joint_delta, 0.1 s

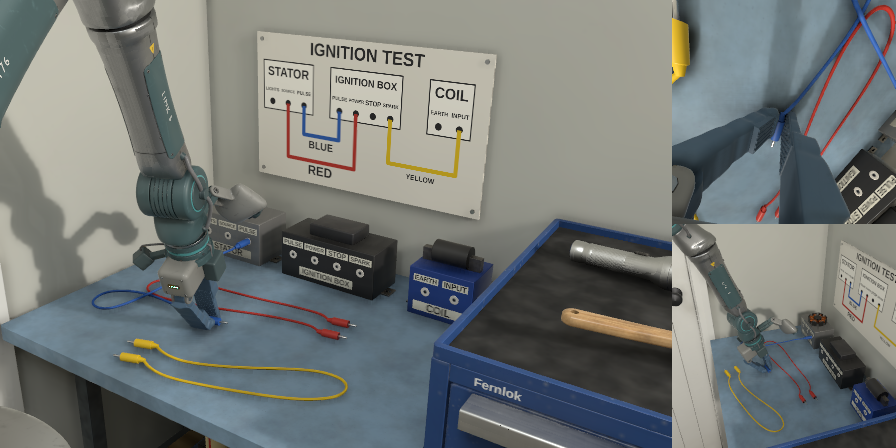R joints -21 43 115 -2 2 93, 563 199 812, 32 12 -94, 88 32 34, 9. Torso joints 182. Base. Camera -113 -529 1351, 76 54 -36, 59 -81 3

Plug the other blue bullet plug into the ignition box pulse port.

R500473498481529483499 B500500500
